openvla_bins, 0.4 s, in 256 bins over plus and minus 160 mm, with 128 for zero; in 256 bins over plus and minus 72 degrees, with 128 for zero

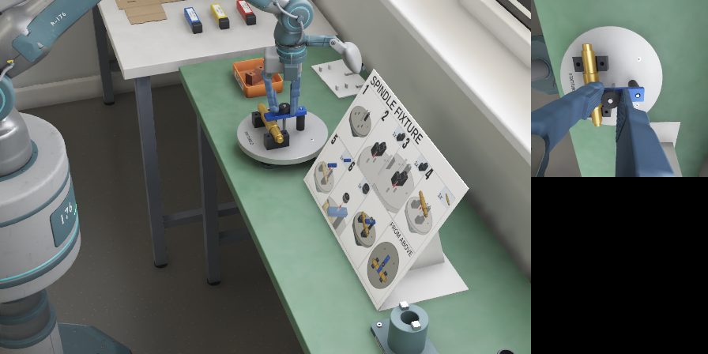R 56 -159 2024, 0 78 62, 100 1 -1, 25. Base. Camera 1235, 0 -79 -62

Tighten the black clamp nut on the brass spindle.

128 129 126 128 147 143 0 128 128 128
